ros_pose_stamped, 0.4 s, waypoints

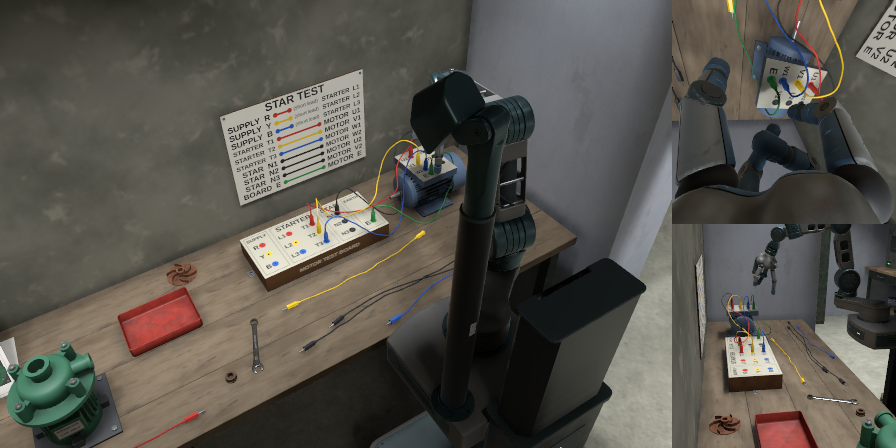R 584 -260 1048, 37 -20 -91, 79 -44 42, 54, tips 0 -96 156, 20 0 157, 0 -24 98, -20 0 158. Base. Camera -532 624 2006, 67 -32 -67, -49 -87 -7
pose: {position: {x: 0.5840, y: -0.2599, z: 1.0476}, orientation: {x: 0.841, y: 0.496, z: 0.109, w: 0.184}}
gripper: {position: 0.0536}
thumb: {thumb_x: 0.0000, thumb_y: -0.0963, thumb_z: 0.1562}
index: {index_x: 0.0199, index_y: 0.0000, index_z: 0.1570}
middle: {middle_x: 0.0000, middle_y: -0.0237, middle_z: 0.0981}
ring: {ring_x: -0.0203, ring_y: 0.0000, ring_z: 0.1576}
base: {forward: 0.0000, left: 0.0000, turn_left: 0.000}

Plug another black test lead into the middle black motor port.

pose: {position: {x: 0.5843, y: -0.2598, z: 1.0474}, orientation: {x: 0.841, y: 0.496, z: 0.109, w: 0.185}}
gripper: {position: 0.0227}
thumb: {thumb_x: 0.0000, thumb_y: -0.0622, thumb_z: 0.1637}
index: {index_x: 0.0203, index_y: 0.0000, index_z: 0.1572}
middle: {middle_x: 0.0000, middle_y: -0.0239, middle_z: 0.0979}
ring: {ring_x: -0.0202, ring_y: 0.0000, ring_z: 0.1576}
